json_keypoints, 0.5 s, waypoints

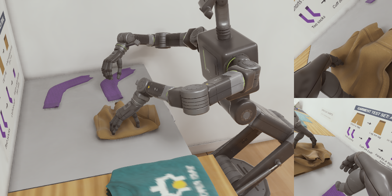R 524 -242 925, 14 40 -91, 82 47 33, 35, tips 15 22 124, 21 72 126, 4 72 126, -13 72 121, -28 74 109. L 549 68 822, 1 0 -100, -100 7 -1, 95, tips 16 8 123, 21 -97 127, 4 -106 125, -12 -107 122, -28 -104 102. Base. Camera 799 1396 1746, -22 -84 -50, -96 29 -5
{"right": {"points": [507.4, -289.5, 1034.1, 501.2, -254.2, 916.3, 546.1, -228.8, 934.3], "thumb": [14.9, 22.0, 124.5], "index": [21.4, 71.5, 125.7], "middle": [4.0, 71.6, 125.5], "ring": [-12.6, 72.2, 121.4], "little": [-27.9, 73.8, 109.4]}, "left": {"points": [548.0, 68.1, 941.6, 491.9, 71.7, 821.0, 606.7, 64.0, 822.3], "thumb": [15.5, 8.3, 123.1], "index": [20.7, -97.0, 126.5], "middle": [4.0, -106.4, 125.5], "ring": [-12.5, -107.1, 122.0], "little": [-27.8, -104.1, 102.3]}, "base": [0.0, 0.0, 0.000]}

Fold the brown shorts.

{"right": {"points": [527.1, -266.3, 1018.6, 508.2, -217.9, 907.2, 556.8, -201.2, 918.7], "thumb": [14.9, 22.4, 124.5], "index": [21.4, 70.5, 125.7], "middle": [4.0, 70.6, 125.5], "ring": [-12.6, 71.6, 121.4], "little": [-27.9, 72.8, 109.4]}, "left": {"points": [548.9, 69.7, 938.3, 492.2, 73.7, 818.1, 606.7, 66.0, 818.6], "thumb": [14.5, 7.9, 123.1], "index": [19.6, -97.5, 126.4], "middle": [4.0, -107.4, 124.4], "ring": [-13.5, -107.1, 121.0], "little": [-27.7, -103.8, 102.3]}}
